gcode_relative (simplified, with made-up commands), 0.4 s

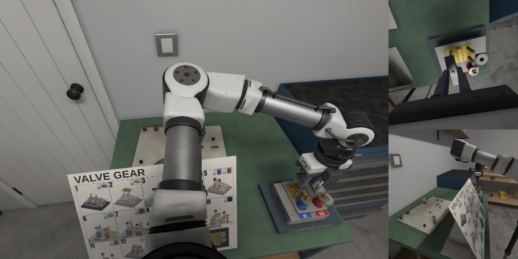R 488 -382 158, 0 -1 -100, 1 -100 1, 20. Base. Camera 251 -11 658, 71 -10 -70, -13 -99 0

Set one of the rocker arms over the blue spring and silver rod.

G91 G1 X0.0 Y0.0 Z-12.3 A0.0 B0.0 C0.0 S15.8
